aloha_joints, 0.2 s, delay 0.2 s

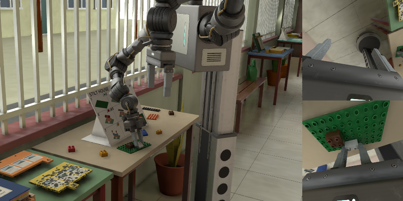R joints 37 36 -94 107 -50 -33 24, 238 -141 33, -15 30 -94, -89 -46 0, 30. L joints -29 128 20 115 -63 24 138, 424 469 467, 0 0 -100, 0 -100 0, 110. Torso joints 926. Base. Camera 893 1481 725, -39 -88 -26, -92 39 4
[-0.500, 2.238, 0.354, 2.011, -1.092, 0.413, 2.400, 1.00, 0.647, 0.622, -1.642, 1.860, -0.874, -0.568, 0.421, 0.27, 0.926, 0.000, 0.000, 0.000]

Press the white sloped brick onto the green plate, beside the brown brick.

[-0.498, 2.243, 0.356, 2.008, -1.094, 0.420, 2.400, 1.00, 0.638, 0.621, -1.643, 1.842, -0.857, -0.557, 0.398, 0.01, 0.924, 0.000, 0.000, 0.001]
